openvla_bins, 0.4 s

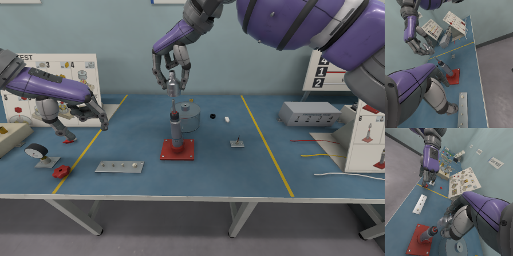R -51 -115 381, 0 76 65, -96 -18 21, 29, tips 16 22 125, 24 66 126, 6 65 125, -10 43 56. L -235 5 329, -1 77 64, -87 31 -38, 32, tips 15 -14 124, 15 -79 126, 6 -44 74, -10 -40 65. Base. Head 0 40. Camera 418, 0 -77 -64

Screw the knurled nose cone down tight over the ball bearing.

127 132 131 128 128 128 38 128 125 128 128 129 128 128 129 128 128 128 128 128 128 128 128 128 128 85 128 128 128 128 128 128 128 128 128 128 128 128 128 128 128 128 128
